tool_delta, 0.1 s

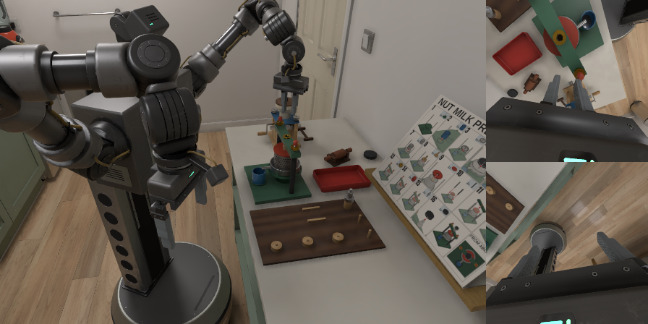R -112 423 439, 0 100 0, -37 0 -93, 110. L 153 502 1058, 0 100 0, -83 0 56, 27. Base. Camera 768, -1 56 83, 100 2 0

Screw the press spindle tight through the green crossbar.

R502500501500500500500 L495463516500499454506 B500500500
